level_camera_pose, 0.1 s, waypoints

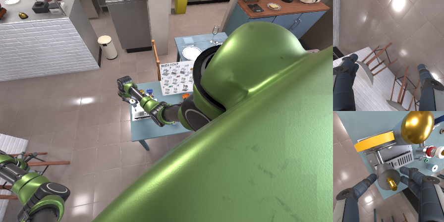R -267 851 515, 28 96 -1, 96 -28 -6, 50, tips 0 -35 146, 12 33 147, -12 32 147. L -780 772 48, -44 88 18, 64 45 -63, 126, tips 0 75 145, 12 -74 147, -12 -74 147. Base. Head -48 63. Camera 1816, 0 89 45, 100 0 0
R433713379528596499596472494050t500500500i500500500m500500500 L305693262456588518564545437126t500500500i500500500m500500500 B500500500 E500500

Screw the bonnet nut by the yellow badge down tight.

R433713378520596519571472564050 B501500500 E501500
